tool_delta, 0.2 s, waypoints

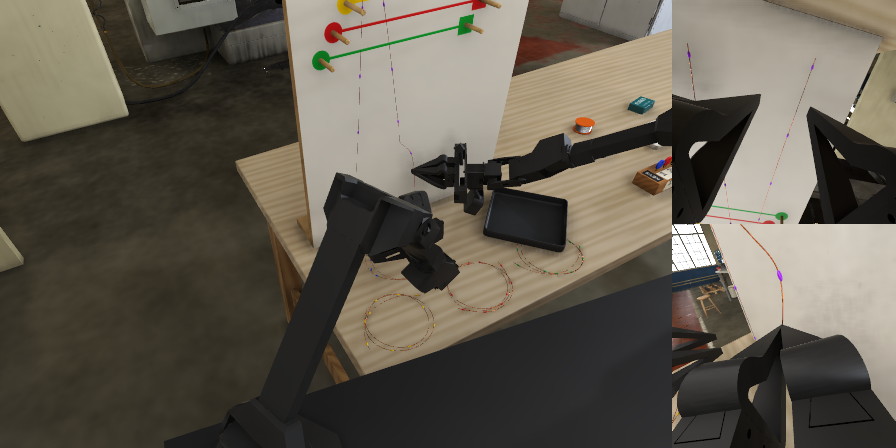R 147 568 780, -97 11 19, 18 -11 98, 0. L 66 603 675, -41 18 89, -91 -2 -41, 45. Camera 1476, -3 67 74, 100 5 0

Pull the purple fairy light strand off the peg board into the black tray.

R500500500500500500500 L507507522496500500500
